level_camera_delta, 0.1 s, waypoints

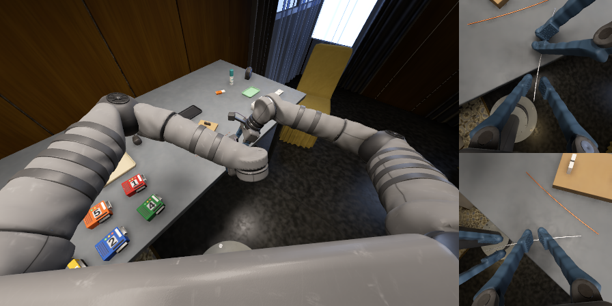R 8 539 424, -50 86 -6, -13 0 99, 12. L 28 548 336, -11 87 48, 97 0 23, 16. Camera 1418, 0 80 60, 100 0 0

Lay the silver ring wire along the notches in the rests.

R500502500500500500501 L500503500500499500484
